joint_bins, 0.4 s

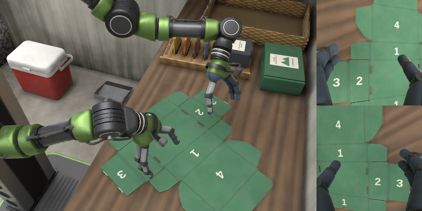R joints -21 8 102 24 -63 126, 593 -3 957, 38 1 -93, -38 -91 -16, 110, tips 0 -64 145, 12 63 147, -12 63 147. L joints 17 43 46 53 -107 42, 720 262 960, 34 -36 -87, -51 -85 15, 110, tips 0 64 146, 12 -63 147, -12 -63 147. Torso joints 695. Base. Camera 742 -440 1687, -23 63 -74, 94 34 0

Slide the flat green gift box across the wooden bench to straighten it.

128 128 127 128 128 128 222 128 128 128 128 128 128 128 128 128 128 128 128 128 128 128 223 128 128 128 128 128 128 128 128 128 99 128 128 128
